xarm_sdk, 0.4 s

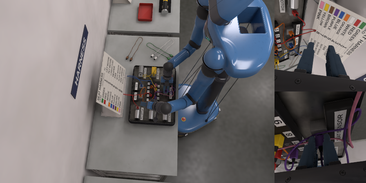R 315 133 137, 4 49 -87, -100 6 -1, 17. L 482 332 352, 62 -38 -68, 76 8 65, 28. Base. Camera 442 952 1986, 5 -40 -91, -100 -3 -4
right.set_servo_cartesian([314.7, 133.5, 137.4, -179.2, 29.6, -92.8])
right.set_gripper_position(152)
left.set_servo_cartesian([481.8, 332.3, 352.2, 136.4, 19.5, 78.1])
left.set_gripper_position(250)
base.move(0.0, 0.0, 0.0)

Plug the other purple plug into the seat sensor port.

right.set_servo_cartesian([314.7, 132.5, 121.7, -179.3, 29.3, -92.9])
right.set_gripper_position(0)
left.set_servo_cartesian([482.5, 332.6, 351.8, 136.5, 19.5, 78.1])
base.move(0.0, 0.2, 0.0)
